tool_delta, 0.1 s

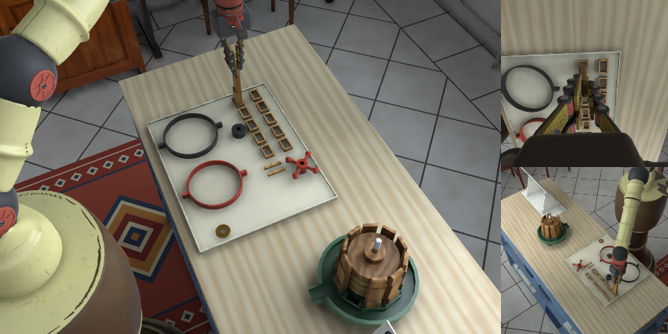R -90 1000 1079, 0 100 0, 92 0 40, 8. Base. Camera 1163, -4 81 59, 100 5 0

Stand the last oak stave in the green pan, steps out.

R462492481500500498492 B500500500
